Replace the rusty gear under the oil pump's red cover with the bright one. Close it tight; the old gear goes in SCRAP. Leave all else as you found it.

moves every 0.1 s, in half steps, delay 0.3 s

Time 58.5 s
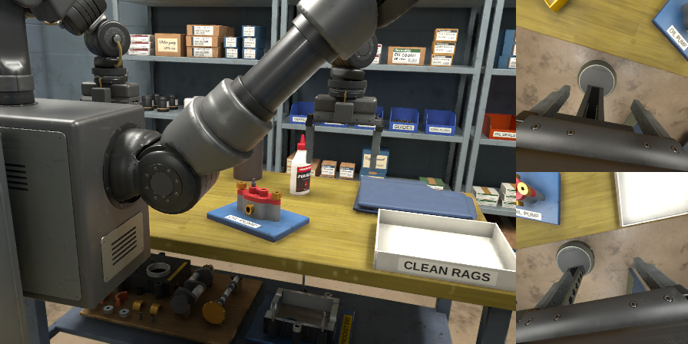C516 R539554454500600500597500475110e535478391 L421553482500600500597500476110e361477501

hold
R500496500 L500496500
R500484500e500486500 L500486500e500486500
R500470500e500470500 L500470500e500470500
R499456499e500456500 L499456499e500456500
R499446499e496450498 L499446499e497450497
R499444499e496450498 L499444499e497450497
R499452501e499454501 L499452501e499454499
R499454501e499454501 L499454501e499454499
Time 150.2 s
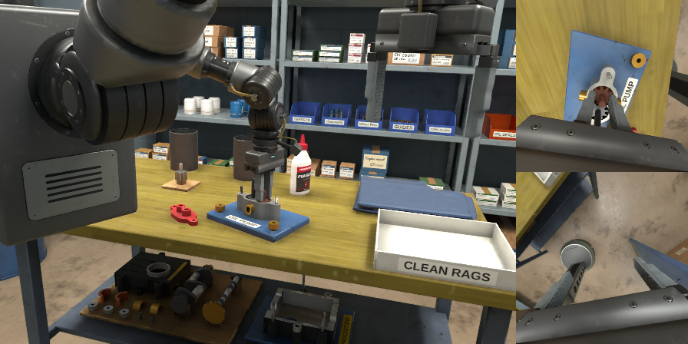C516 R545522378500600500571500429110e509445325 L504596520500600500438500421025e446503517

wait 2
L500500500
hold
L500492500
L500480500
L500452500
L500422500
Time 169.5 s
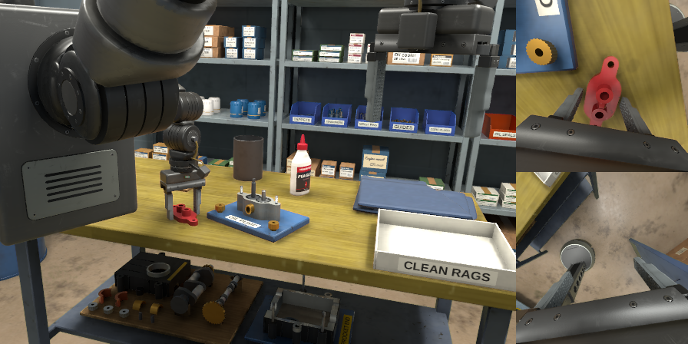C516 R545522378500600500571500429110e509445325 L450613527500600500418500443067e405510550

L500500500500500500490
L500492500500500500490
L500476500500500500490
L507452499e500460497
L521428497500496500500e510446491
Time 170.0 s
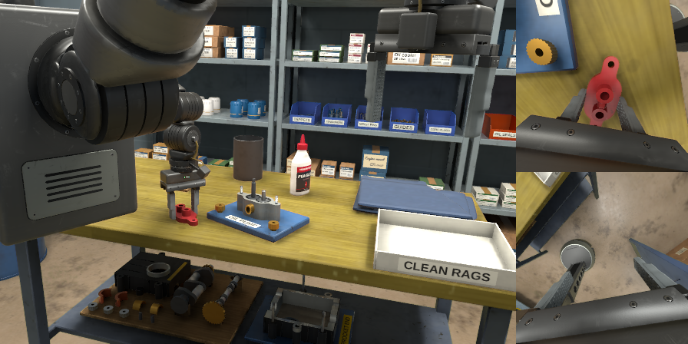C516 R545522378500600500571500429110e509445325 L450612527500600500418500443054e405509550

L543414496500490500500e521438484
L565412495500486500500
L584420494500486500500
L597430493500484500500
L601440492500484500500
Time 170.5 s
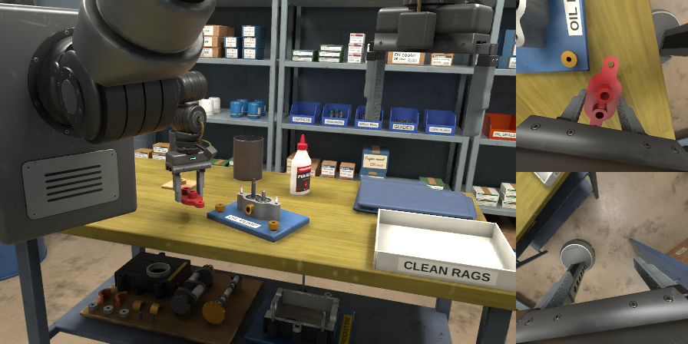C516 R545522378500600500571500429110e509445325 L455598526500600500420500440054e406500549

L604448492500484500500
L604456492500484500500
L607464492501484499500
L598476492501486499500
L581494494501488499500
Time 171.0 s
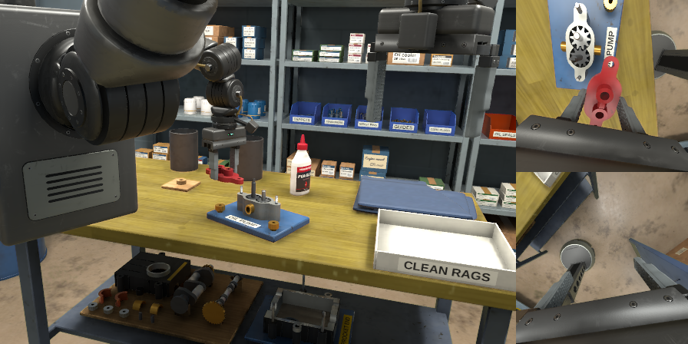C516 R545522378500600500571500429110e509445325 L480582525500600499429499429054e422491538

L554510497501492499500
L524524500
L506522503
L499512501500500500500
hold
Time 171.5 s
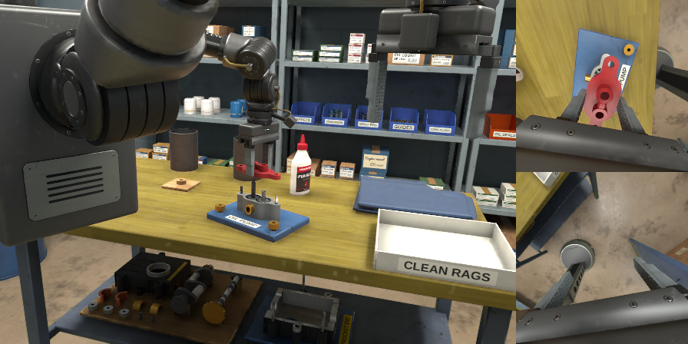C516 R546522377500600500571500429110e509445325 L500580523500600500437500422054e440493522

L499498499
hold
hold
hold
hold
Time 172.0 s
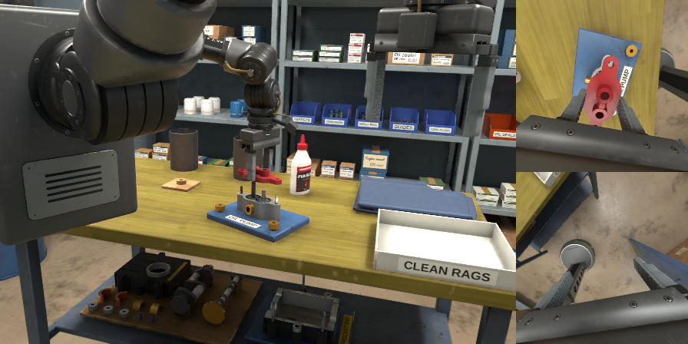C516 R545522378500600500571500429110e509445325 L501582523500600500437500422054e441495521

hold
hold
hold
L500500500
L499506501
L497514500e501506501
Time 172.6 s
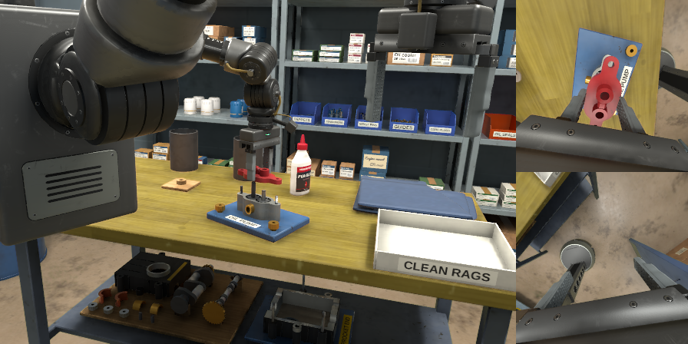C516 R545522378500600500571500429110e509445325 L500582523500600500437500422054e441495521

L497520500e501508501
L500524500e503512500
L501526499e503518500
L500524500e503516500
L499524499e501516501
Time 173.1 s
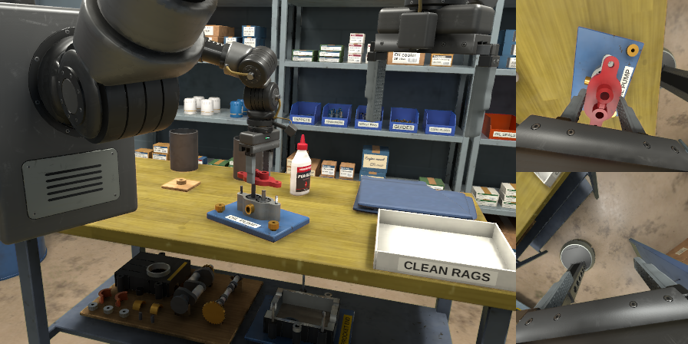C516 R545522378500600500571500429110e509445325 L500585523500600500437500422054e442497521

L499522501e503516500
L499520501e501516501
L500518500e501514501
L499518499e503510497
L499514499
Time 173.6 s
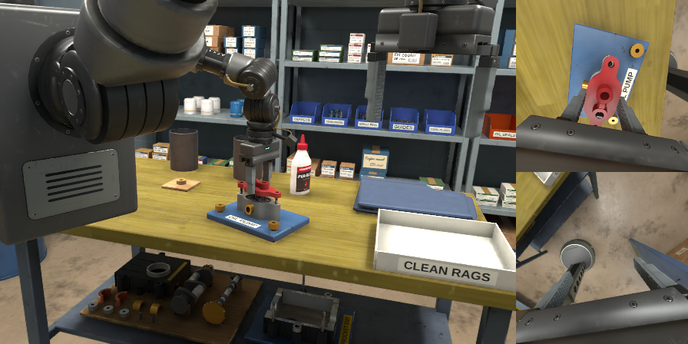C516 R545522378500600500571500429110e509445325 L500592523500600500437500422054e442501521

L499510499
L500504500
hold
hold
hold
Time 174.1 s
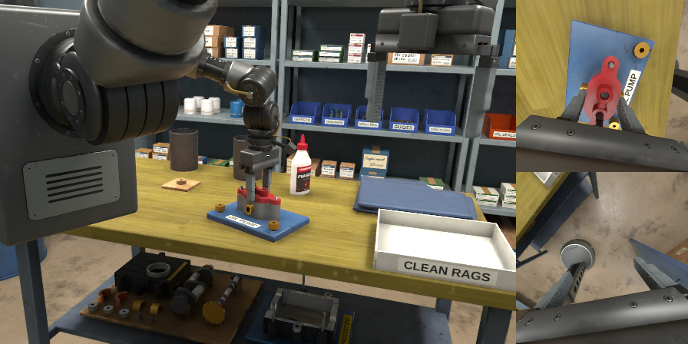C516 R545522378500600500571500429110e509445325 L500596523500600500437500422054e443504521

L500502500500500500510
L500502500500500500508
hold
hold
L500498500
L499486499
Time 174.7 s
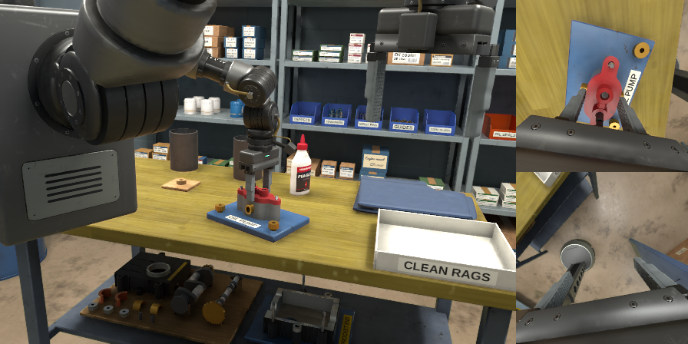C516 R545522378500600500571500429110e509445325 L500596523500600500437500422062e443504521

L499468499
L499446501
L499432501500498500500
L489436502500496500500
L474454502500492500500
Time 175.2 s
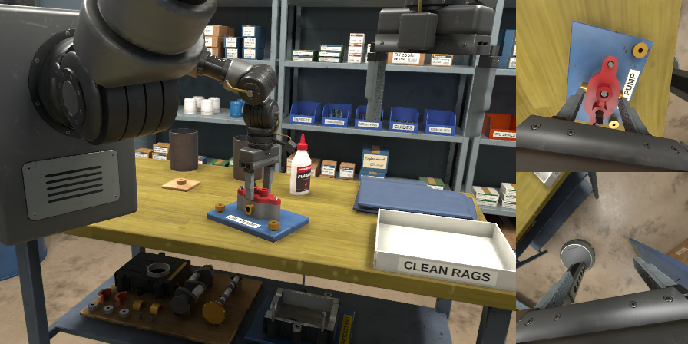C516 R545522378500600500571500429110e509445325 L500594523500600500437500422062e442502521

L447480507500480500500
L423504513500470500500
L406522515499464501500e424508572
L404534514499466501500e426514565
L423544511499474501500
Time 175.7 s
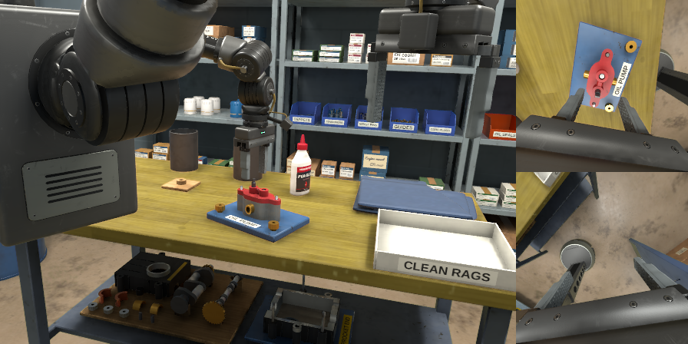C516 R546522377500600500571501429110e509445325 L493581524500600500445501417062e433494530

L450548505500482500500
L477544502
L493536498
L500520500
hold
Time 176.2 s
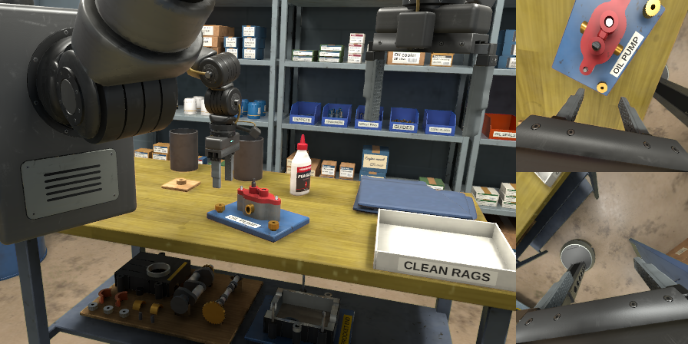C516 R545522378500600500571500429110e509445325 L475591527500600500466500406062e420500541

hold
hold
hold
hold
hold
